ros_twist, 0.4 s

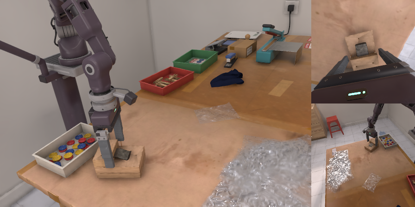R 481 -207 67, 0 0 -100, 50 -87 0, 110. Camera 982 -609 529, -56 68 -46, 80 59 -11

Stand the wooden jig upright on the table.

twist: {linear: {x: -0.001, y: 0.000, z: -0.065}, angular: {x: 0.01, y: 0.01, z: 0.00}}
gripper: {position: 0.070}
